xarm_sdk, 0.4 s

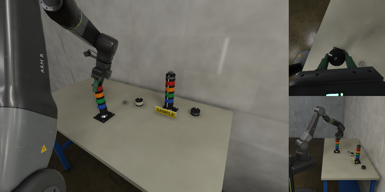R 615 -12 192, 12 41 -91, 96 -27 0, 49. Camera -37 -194 481, 87 -8 -49, -11 -99 -4
arm.set_servo_cartesian([615.2, -12.4, 192.4, 179.9, -25.1, 74.3])
arm.set_gripper_position(376)

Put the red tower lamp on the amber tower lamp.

arm.set_servo_cartesian([615.2, -12.4, 190.7, 179.9, -25.0, 74.3])
arm.set_gripper_position(611)
